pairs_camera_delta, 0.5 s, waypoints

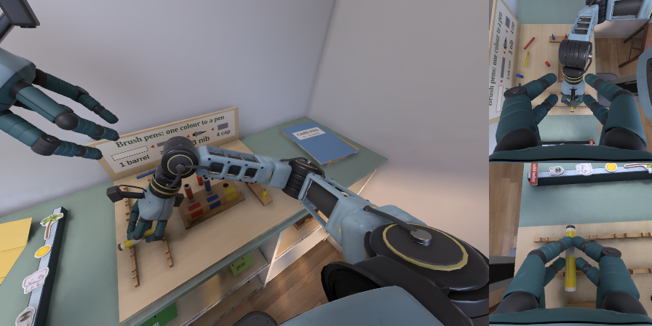R -245 164 396, -53 80 28, -49 -56 66, 0, tips 19 -3 131, 19 9 131, -19 14 131, -19 -15 131. L -217 -45 251, 49 42 76, 51 57 -64, 39, tips 19 28 131, 19 -28 131, -19 -28 131, -19 28 131. Base. Camera 470, 0 -75 -67

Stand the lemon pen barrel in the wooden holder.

R: position x=+17 y=-110 z=+7 rotation rx=-23.6 ry=+30.4 rz=+12.3 thumb thumb_x=+0 thumb_y=+2 thumb_z=-2 index index_x=+0 index_y=-5 index_z=-2 middle middle_x=+0 middle_y=-5 middle_z=-2 ring ring_x=+0 ring_y=+5 ring_z=-1 | L: position x=+0 y=+0 z=+0 rotation rx=+0.0 ry=+0.0 rz=+0.0 thumb thumb_x=+0 thumb_y=+0 thumb_z=+0 index index_x=+0 index_y=+0 index_z=+0 middle middle_x=+0 middle_y=+0 middle_z=+0 ring ring_x=+0 ring_y=+0 ring_z=+0 | base forward=+0 left=+0 turn_left=+0.0
